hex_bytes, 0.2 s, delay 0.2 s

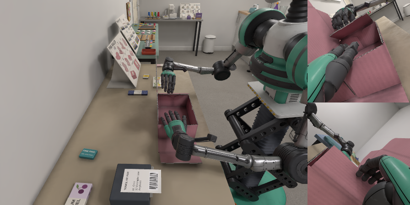R 82 463 809, -12 73 -67, 6 -67 -74, 60, tips 15 9 124, 21 85 125, 4 84 125, -12 85 122, -28 87 109. L 105 548 584, 6 87 49, 19 47 -86, 29, tips 54 -104 74, 27 -143 97, 4 -153 102, -18 -145 98, -40 -123 85. Base. Camera 560, 0 55 84, 100 0 0

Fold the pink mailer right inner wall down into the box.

8217D388C9857817A55EF800800800800800800800800800800800800800800800800800800800800800B4E7F37F57FE800800800800800800800800800800800800800800800
